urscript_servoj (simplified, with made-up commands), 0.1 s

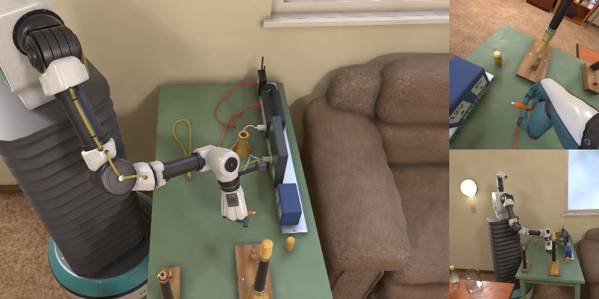R joints -9 37 83 10 -78 136, 308 -564 799, 37 2 -93, -58 -78 -25, 1, tips 17 34 106, 19 56 108, 6 45 62, -10 42 56, -22 41 51. Torso joints 449. Base. Camera -185 -1049 1922, 41 50 -76, 78 -63 1
servoj([-0.1608, 0.6449, 1.4526, 0.1761, -1.3601, 2.3785])
rq_move(253)
set_thumb([0.017, 0.034, 0.106])
set_index([0.019, 0.056, 0.108])
set_middle([0.006, 0.045, 0.062])
set_ring([-0.010, 0.042, 0.056])
set_little([-0.022, 0.041, 0.051])
set_torso([0.449])
set_base([0.000, 0.000, 0.0000])

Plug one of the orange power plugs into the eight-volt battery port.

servoj([-0.0939, 0.6317, 1.3833, 0.1635, -1.3667, 2.3504])
rq_move(255)
set_thumb([0.018, 0.038, 0.104])
set_index([0.020, 0.051, 0.105])
set_ring([-0.011, 0.042, 0.056])
set_little([-0.021, 0.041, 0.051])
